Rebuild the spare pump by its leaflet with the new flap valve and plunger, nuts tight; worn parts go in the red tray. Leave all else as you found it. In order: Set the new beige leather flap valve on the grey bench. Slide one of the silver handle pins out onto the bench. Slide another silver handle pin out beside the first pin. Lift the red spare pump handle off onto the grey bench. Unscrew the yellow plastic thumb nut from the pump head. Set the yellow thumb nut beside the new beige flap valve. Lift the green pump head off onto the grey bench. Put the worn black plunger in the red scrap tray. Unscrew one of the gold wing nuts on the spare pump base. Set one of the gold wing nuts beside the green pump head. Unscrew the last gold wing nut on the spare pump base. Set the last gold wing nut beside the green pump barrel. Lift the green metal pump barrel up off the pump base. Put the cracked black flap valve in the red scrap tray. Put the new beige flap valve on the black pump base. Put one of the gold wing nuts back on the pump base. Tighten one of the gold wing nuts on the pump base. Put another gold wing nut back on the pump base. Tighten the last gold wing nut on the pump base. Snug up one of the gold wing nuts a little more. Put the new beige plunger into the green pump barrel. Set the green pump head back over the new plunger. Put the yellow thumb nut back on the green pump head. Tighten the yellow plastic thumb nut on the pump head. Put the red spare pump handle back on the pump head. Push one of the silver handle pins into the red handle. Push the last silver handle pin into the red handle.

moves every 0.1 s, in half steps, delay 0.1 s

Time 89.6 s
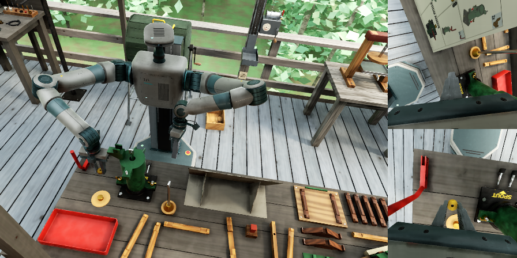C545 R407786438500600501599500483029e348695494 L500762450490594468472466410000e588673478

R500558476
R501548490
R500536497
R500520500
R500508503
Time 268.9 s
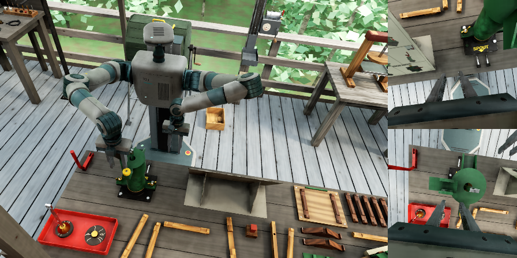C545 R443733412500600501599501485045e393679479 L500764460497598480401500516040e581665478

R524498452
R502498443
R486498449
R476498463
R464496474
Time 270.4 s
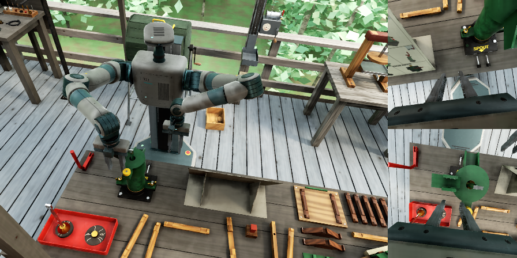C545 R441733411499600500599501484045e391678479 L500764460497598480401500516040e581665478

R545496481
R533498462
R513498448
R492498445
R478498455
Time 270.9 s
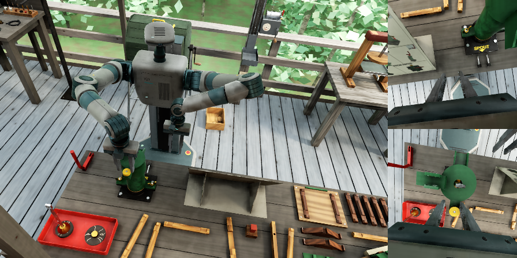C545 R450733408500600501599500486046e402680476 L501764460497598480401500516040e581665479

R472498468
R456496480
R447496497
R445496518
R456496541
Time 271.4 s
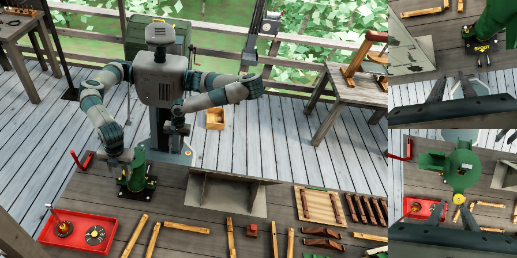C545 R446734399501600500599499484046e406683475 L501765460496598480401500516040e581664478

R480496554
R503496558
R516496551
R526498544
R551498536
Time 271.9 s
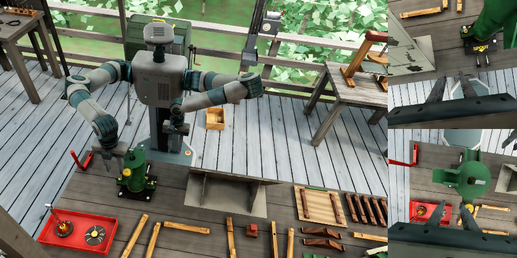C545 R440733408499600499599501484045e392680478 L501764460497598480401500516040e581665479

R569498528e532494496
R562498514
hold
hold
hold
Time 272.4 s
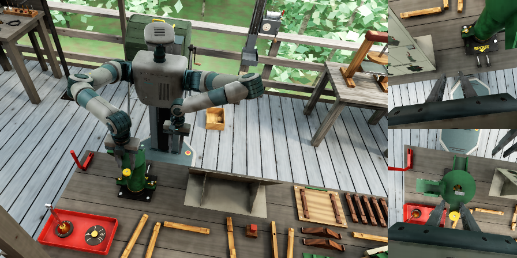C545 R451733413499600500599501485046e396678478 L501764460496598480401500516040e581665479

hold
R499498504
hold
hold
R499498504
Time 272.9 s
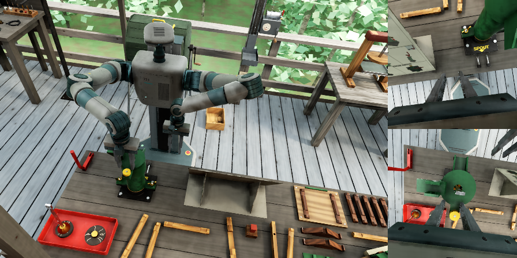C545 R450733413500600500599500485046e396678478 L501764460497598480401500516040e581665478

hold
hold
hold
R499498492
R503498479
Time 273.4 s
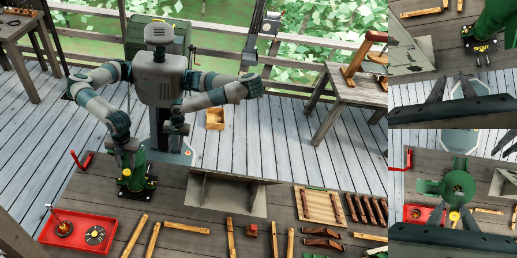C545 R450733413500600500599500485046e396678478 L501764460497598480401500516040e581665478

R505500470
R506500468
R504498471
R504498477
R501498487
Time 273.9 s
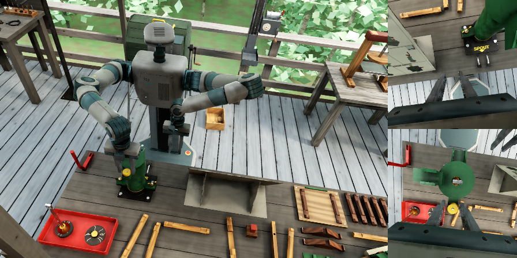C545 R451733407500600501599500485046e403680476 L501764460497598480401500516040e581665478

hold
hold
R497498503500500500460
R497498503500500500460
R500498503500500500463
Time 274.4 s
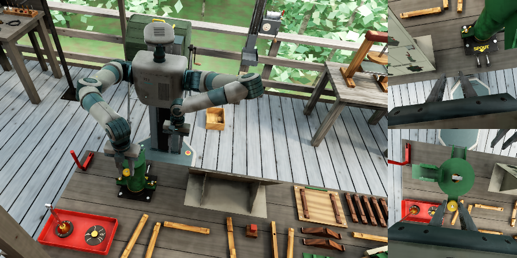C545 R452733405500600500599500485029e405681476 L501764460497598480401500516040e581665478

hold
R497498503500508500500
R499498502500546500500
R497498503500590500500
R497498503500622500500
R497498503500634500500
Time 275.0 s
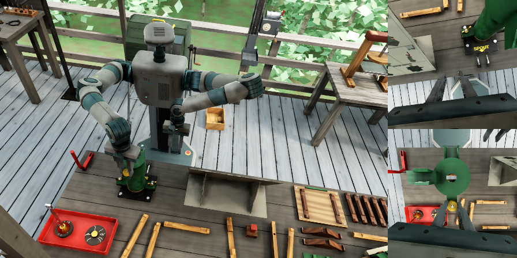C545 R452733405500600500593500463029e406680476 L501764460497598480401500516040e581665478

R497498503500636500500e513488503
R497498503500632500500
R497498503500610500500
R497498503500584500500
R496498505500568500500
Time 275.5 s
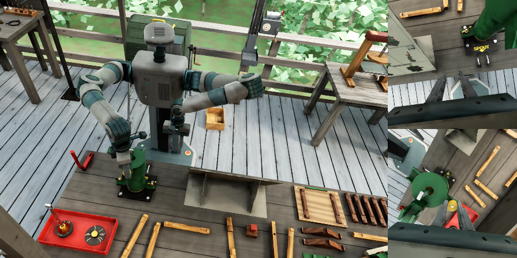C545 R452734405500600500522500402029e407677477 L501764460497598480401500516040e581665478

R497498503500486500500
hold
hold
hold
hold
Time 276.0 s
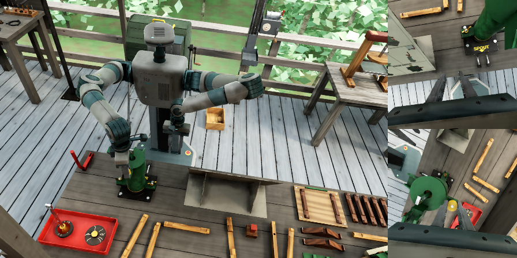C545 R452734405501600500515500401029e407678477 L501764460497598480401500516040e581665478

R497498503500514500500
R497498503500532500500
R497498503500548500500
R497498503500552500500
R497498503500538500500
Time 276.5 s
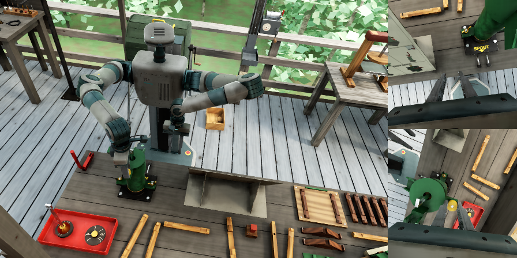C545 R452734405501600500503500400029e407677477 L501764460497598480401500516040e581665478

R499498504500522500517
hold
R499498504500506500500
hold
hold
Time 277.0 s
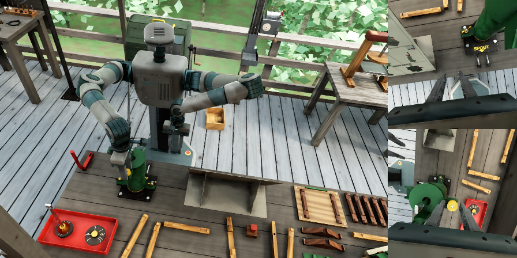C545 R452734405501600500486500401046e407677477 L501764460497598480401500516040e581665478

hold
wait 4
R496498505
hold
hold
R497498503
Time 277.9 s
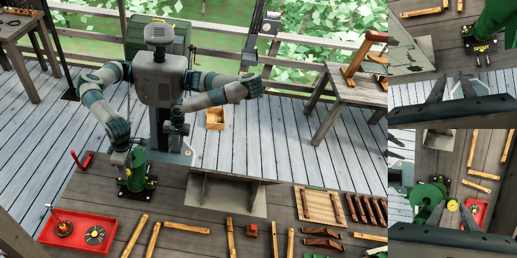C545 R452733405500600500486500401046e407677477 L501764460497598480401500516040e581665479

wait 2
R497474503
R497450503
R499420504
R495410509
R477404520500496500500
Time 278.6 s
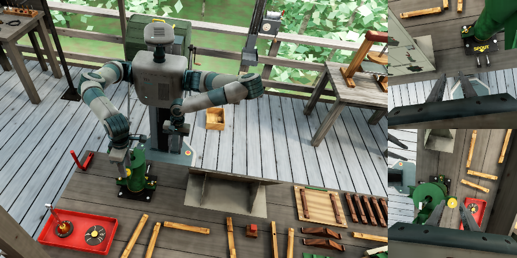C545 R451727405501600500486500401046e410675478 L501764460497598480401500516040e581665479

R456410536500492500504
R429422555500482500500e427446535
R411438571500470500500
R402468585500458500500
R400500591500448500500
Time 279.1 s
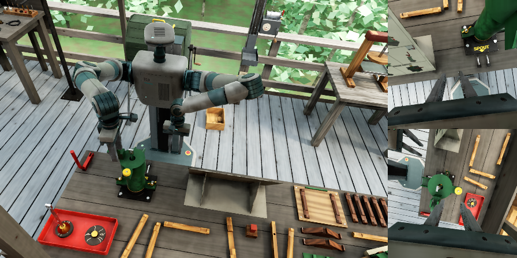C545 R442708413500600500495500400050e401664485 L501764460496598480401500516040e581665478

R406534590500440500500
R412558586501436498500
R421580582503436500500
R427592577503438500500e383552537
R434600573502442501500e396556534
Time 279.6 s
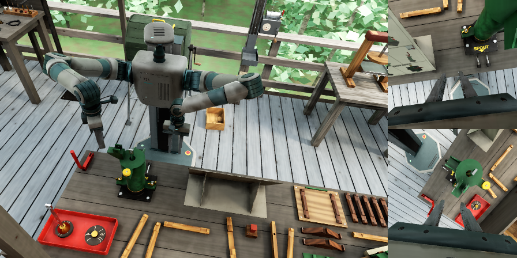C545 R421715431500600499538499407050e368665496 L501764460496598480401500516040e581665478

R438604568503444500500e405562534
R441608565503446500500e412568532
R442610564503448500500e419570533
R445610561500450500500e425570535
R446612559500452500500e429572536
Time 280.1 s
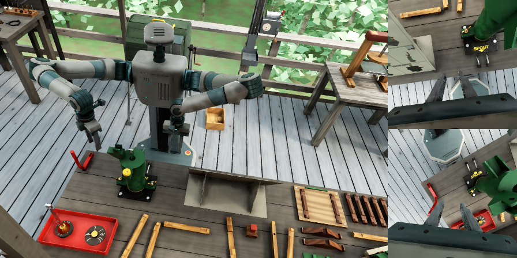C545 R407739445500600500573500431050e346678504 L501764460497598480401500516040e581665478

R446612559500454500500e435570539
R445612558502456501500
R445610558502458501500
R442608558502460501500
R442604555501464498500
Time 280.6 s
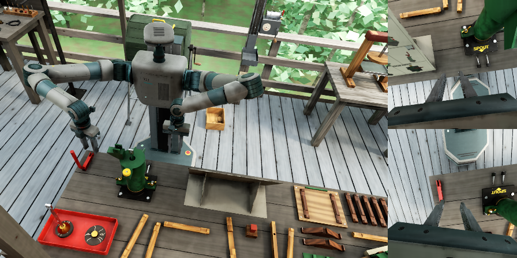C545 R395763457500600500592500461050e331693513 L501764460497598480401500516040e581665479

R441596552500470500500
R452580543500476500500e463546545
R463564534500482500500e475532534
R480548520
R491536511
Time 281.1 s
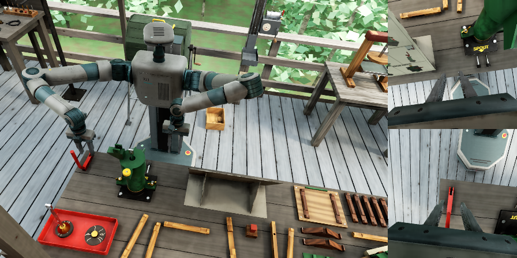C545 R383784467500600500598500483050e321705524 L500764460497598480401500516040e581665478

R499520504
hold
hold
hold
hold
hold
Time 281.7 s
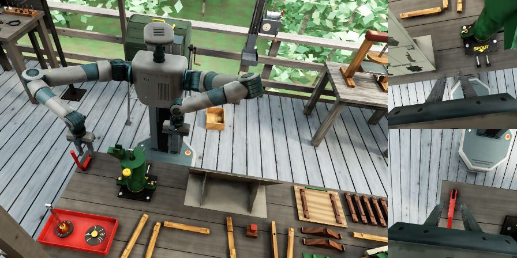C545 R382789469500600500599500484050e320708525 L500764460497598480401500516040e581665478

R503498500
R504498498
hold
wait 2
R500516503
R502532504
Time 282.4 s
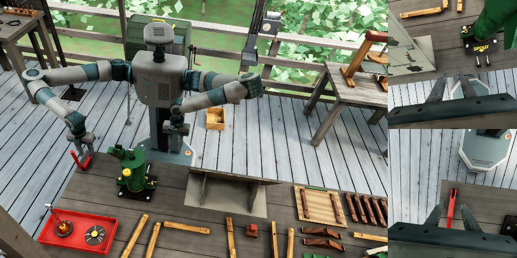C545 R382789468500600500599500484050e320708525 L500764460497598480401500516040e581665478

R502548504
R503548503
R502540501
R502528501
R502516501
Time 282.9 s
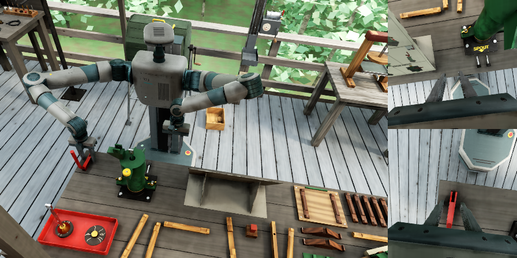C545 R383798468500600500599500484050e320712524 L500764460497598480401500516040e581665478

hold
hold
R500498503499500502460
R500498503499500502460
R500498503500500500460
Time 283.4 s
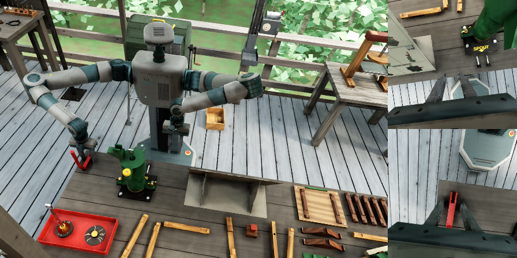C545 R383800469500600500599500484035e320713523 L500764460497598480401500516040e581665478

R502498501500500500481
hold
hold
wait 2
R502474501
R502450501e500476503
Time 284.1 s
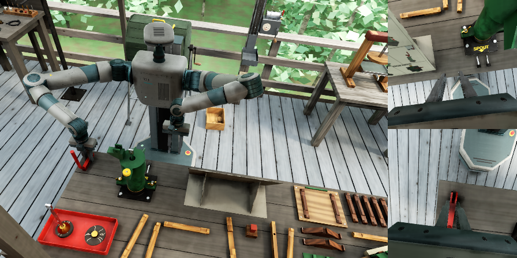C545 R383800469500600500599500484018e320713523 L500764460497598480401500516040e581665478

R507422495e504458501
R517404493497504500500
R536394483499510502500
R553386472499516502500
R564384463499522502500
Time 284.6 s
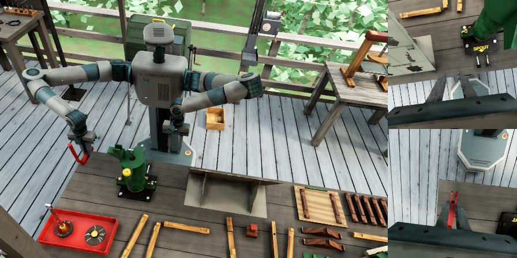C545 R386783467500600501598500480018e322706523 L500764460497598480401500516040e581665479

R568380461497526500500e549434447
R570380462497532500500e555428449
R570378462497534500500e559426450
R569380460497540500500e565428453
R569380457497544500500e569428454
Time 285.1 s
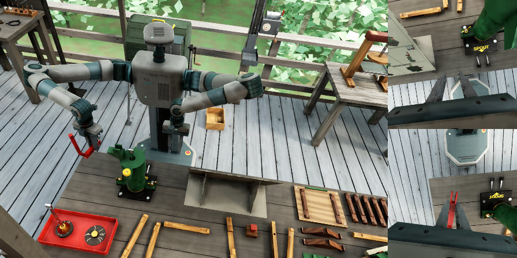C545 R401758458500600501591500459018e332691512 L500764460497598480401500516040e581665478

R569382457497548500500e574428458
R569384457499550502500e579426460
R571386455499554502500e585426463
R571390455497558503500e590428467
R569398454496560502500e592432471
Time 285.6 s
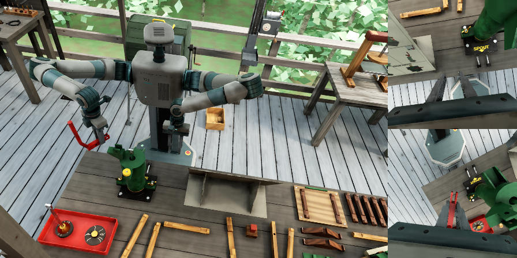C545 R416733448501600501569501428018e349675503 L501764460497598480401500516040e581665478

R569406454496560502500
R566414454497560500500
R566422454499562502500
R566436454499562502500
R568448453497560503500
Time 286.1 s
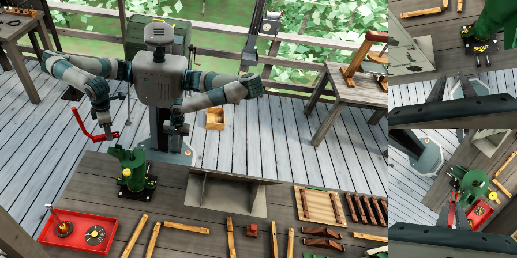C545 R431715438501600501528501404018e368662497 L501764460497598480401500516040e581665479

R566466454497556503500
R565482456499550502500
R556502463499540502500e578498475
R542516470499530502500
R524524484
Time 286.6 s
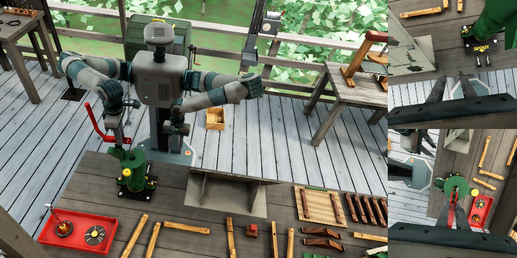C545 R445710428501600501490501400018e388658491 L501764460497598480401500516040e581665479

R510522495
R500514503
R496504505
hold
R499496504500500503500
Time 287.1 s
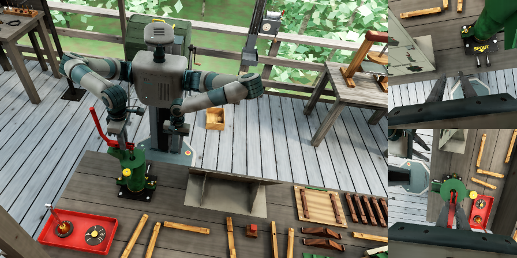C545 R447715426501600500485500401018e391659490 L501764460497598480401500516040e581665479

hold
hold
R498498506499500504500
R495502509
R495506512
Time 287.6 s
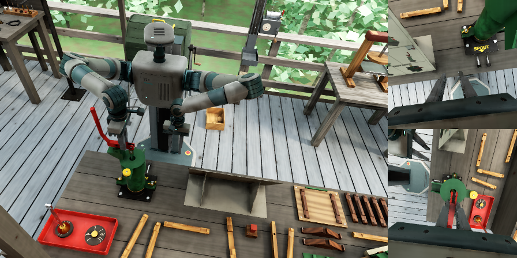C545 R447715426500600500485500401018e391659490 L501764460497598480401500516040e581665479

R495504509500502503500
R497502503
R497500497
R497500497
R497498497
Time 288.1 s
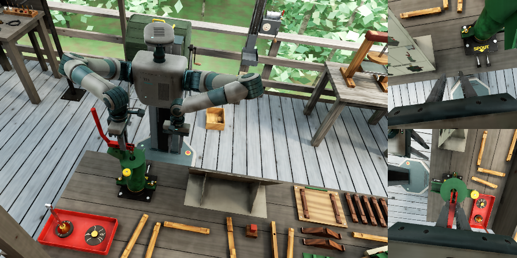C545 R447717427499600500484500401018e390660490 L501764460497598480401500516040e581665479

R497498497
R497498500
R497498503
R499500504
R499502504
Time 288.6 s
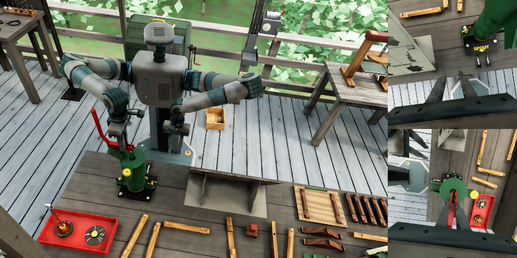C545 R447718426499600500484500401018e390660489 L501764460497598480401500516040e581665479

R499504504
R498506506
R496508505
R496508505
R497508503
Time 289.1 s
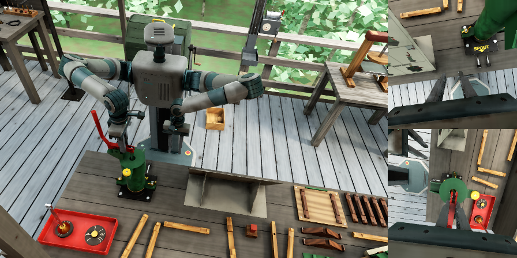C545 R447720426499600500485500401018e389661489 L501764460497598480401500516040e581665479

R499508504
R499510504
R499510504
R497508503
R497504503
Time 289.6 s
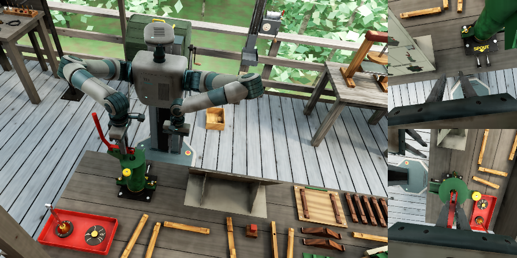C545 R447723427499600500484500401018e389662488 L501764460497598480401500516040e581665479

hold
hold
R497494503
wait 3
R499498504500500500532 L479504509
L457512513
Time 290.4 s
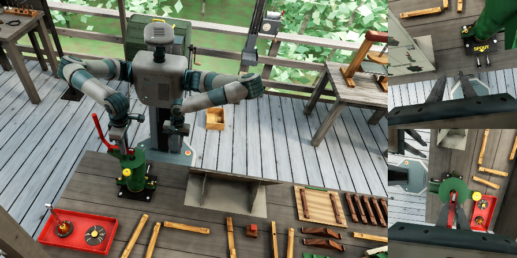C545 R447723426499600500484500401018e388663488 L501764460497598480401500516040e581665479

L426522518
L404528522e383494452
L388530525e366494453
R499496502 L380532528e355500456
R499478504 L380534528e357512460
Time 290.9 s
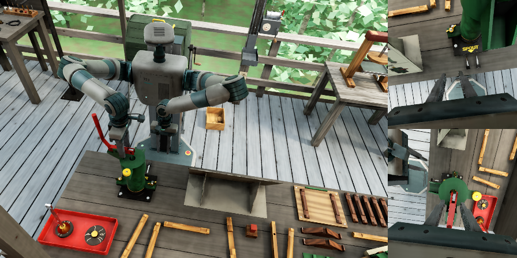C545 R447724426499600500484500401050e388663488 L483770464497598480401500516040e562663470

R500456503 L383540528499500502500e360522466
R500432503 L394552524e370534469
R501420508500498500500 L408562521e383544473
R498418530499494502500 L429562512499500502500
R490422555499490502500 L451554508
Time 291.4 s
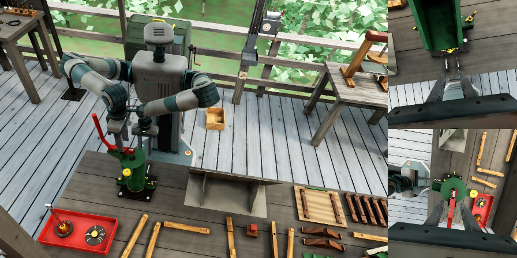C545 R447712427499600500485500401050e391659490 L459781469498598480401501515040e531667463

R470432580499480504500 L475542505
R449440596499470504500 L490532502
R425454599499462507500 L497518500
R410464597499460507500e404486562
R397476591502460507500e401494562
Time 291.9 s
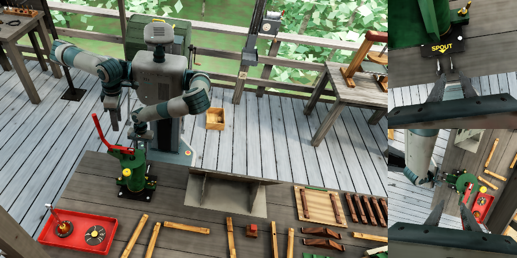C545 R437699444496600498504498400050e380651500 L454789469497598479401500515040e522674460

R394482588502462507500
R394486583502468507500e408500569
R399490577502472507500e419496575
R415494564503478505500e434500564
R434494551503484503500e447508546 L503498503
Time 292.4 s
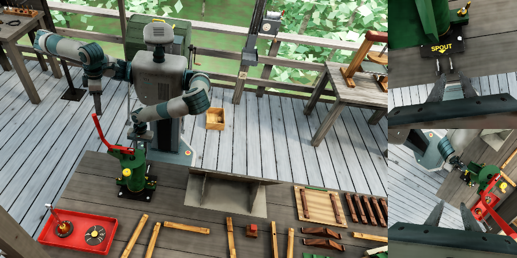C545 R414696462492600496530498405050e358650516 L454789469497598479401500515040e522675460

R454496537503490503500e462510528
R468498525
R484498515
hold
hold
